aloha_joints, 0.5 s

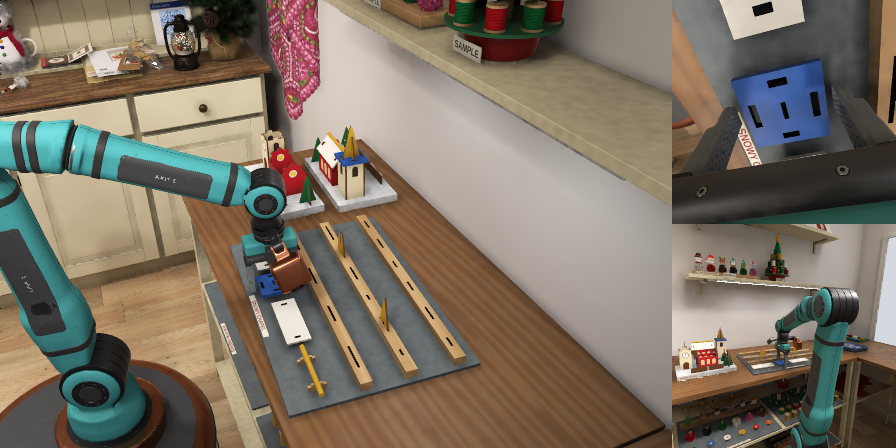R joints 31 -15 125 0 69 79, 427 -219 32, 0 0 -100, 94 -34 0, 83. Base. Camera -140 -1181 893, 51 66 -54, 78 -62 -2
[0.539, -0.253, 2.183, 0.001, 1.207, 1.382, 0.76, 0.000, 0.000, 0.000]

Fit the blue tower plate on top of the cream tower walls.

[0.539, -0.248, 2.195, 0.001, 1.188, 1.381, 0.76, 0.000, 0.000, 0.000]
